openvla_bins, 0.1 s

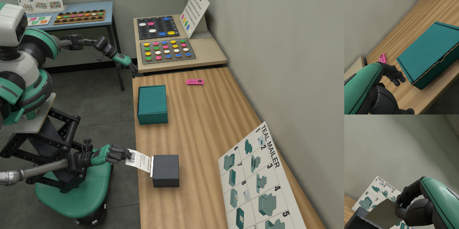R -179 171 916, 91 31 28, 42 -65 -64, 0, tips 15 43 124, 24 54 125, 6 54 124, -10 42 56, -22 41 51. L -256 -224 1305, 8 71 70, -99 0 11, 55, tips 15 -12 124, 24 -82 125, 6 -82 125, -10 -40 66, -21 -39 60. Base. Camera 1706, -3 -71 -70

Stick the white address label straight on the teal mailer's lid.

129 110 136 128 127 127 0 128 128 128 128 128 128 128 128 128 128 128 128 128 128 128 128 128 128 128 128 128 147 128 128 128 128 128 128 128 128 128 128 128 128 128 128 128 128 128 128
